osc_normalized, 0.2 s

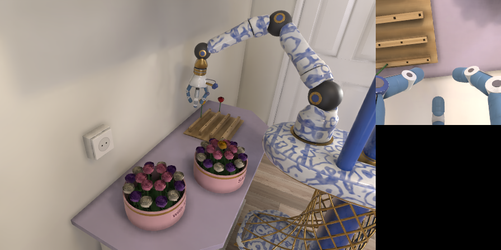R 591 6 217, 7 2 -100, 57 82 5, 44, tips 0 -30 147, 26 15 147, -26 15 146. Base. Camera 90 952 725, 43 -74 -52, -86 -51 3

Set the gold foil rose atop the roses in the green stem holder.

[0.087, -0.291, -0.029, -0.002, -0.002, 0.027, 0.39, 0.000, 0.000, 0.000, 0.000, 0.000, 0.000, 0.000, 0.000, 0.000, 0.000, 0.000, 0.000]
